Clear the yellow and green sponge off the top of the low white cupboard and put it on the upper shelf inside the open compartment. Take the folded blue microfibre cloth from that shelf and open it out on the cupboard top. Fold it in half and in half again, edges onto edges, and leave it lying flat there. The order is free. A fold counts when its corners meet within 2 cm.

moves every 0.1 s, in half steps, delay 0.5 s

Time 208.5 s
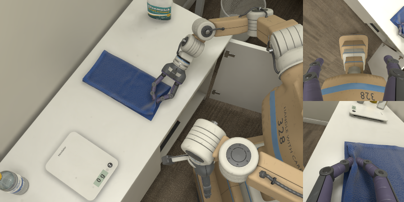C568 R496812377446552434418485556000t500494646i500510647e588769432 L524722296507600501480500598126t500575646i500426647e579660262

Rt500509492i500478486
Rt500485499i500508498
Rt500477501i500520500
Rt500476501i500524501
Rt500487501i500517501
Rt500497500i500506500
hold
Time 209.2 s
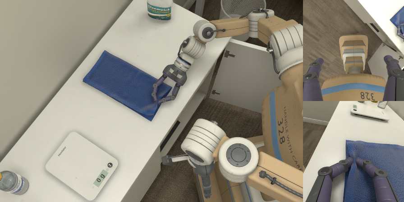C568 R497812376446552434418485556003t500490644i500509645e589769432 L524722296507600501480500598126t500575646i500426647e579660262

hold
R502494499i500499500
R502488499
R502478499
R502472499497500495500
R501470502491500486500
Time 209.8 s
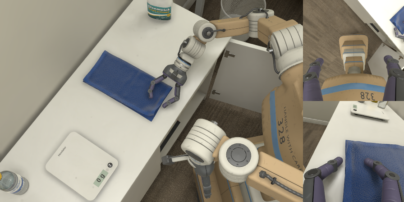C568 R497812376446552434418485556045t500469646i500531646e589769432 L524722296507600501480500598126t500575646i500426647e579660262

R499472503489500483500
R499474503488500484500
R501482502491500489500
R503488501497500495500
hold
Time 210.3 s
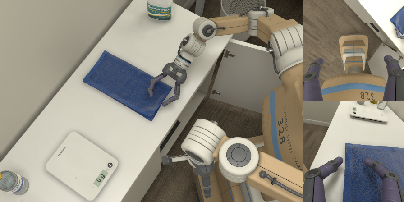C568 R497807377448553433418490556044t500469646i500530646e587767434 L524722296507600501480500598126t500575646i500426647e579660262

hold
R502498499
R499502498t500505500i500495500
R496510500500498500500
R493516500500496500500t500505500i500495500
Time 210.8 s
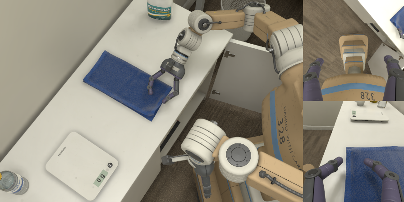C568 R497804377452553430418500557044t500469646i500530646e584765435 L524722296507600501480500598126t500575646i500426647e579660262

R494520502t500504500i500495500
R497522499t500508498i500489497
R500520500t500502500i500498500
R502518499t500509498i500488497
R502520499t500498501i500503502
R502516499i500504501
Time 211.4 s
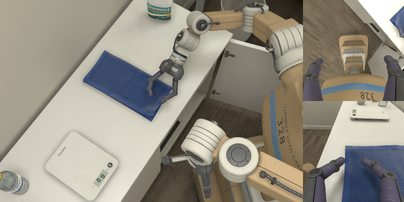C568 R495807377453553429417500555034t500475646i500525646e581766434 L524722296507600501480500598126t500575646i500426647e579660262

hold
R503502498500500500500t500495501i500506501
Ri500506502
Rt500494502i500507502
Rt500502501i500499501
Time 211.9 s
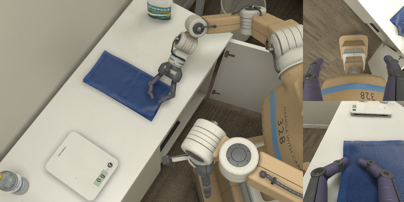C568 R494813378453553429416500555019t500481645i500517645e581767433 L524722296507600501480500598126t500575646i500426647e579660262

Rt500503501i500497501
Rt500504501
Rt500505500i500496500
Rt500505500i500495500
Rt500506500i500495500
Rt500506500i500495500
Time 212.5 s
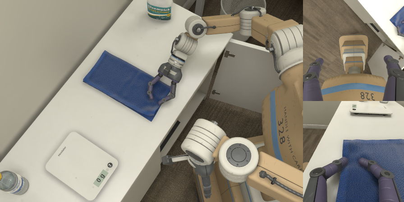C568 R494813378453552429416500555021t500481646i500519646e581768433 L524722296507600501480500598126t500575646i500426647e579660262

Rt500506500i500494500
Rt500507499i500494499
Rt500503499i500497499
Rt500515493i500478490
Rt500527484i500461476
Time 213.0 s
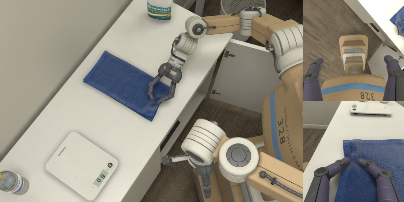C568 R494813378453552429416500555012t500486647i500515647e581768433 L524722296507600501480500598126t500575646i500426647e579660262

Rt500534477i500452464
hold
Rt500530479i500455466
hold
hold
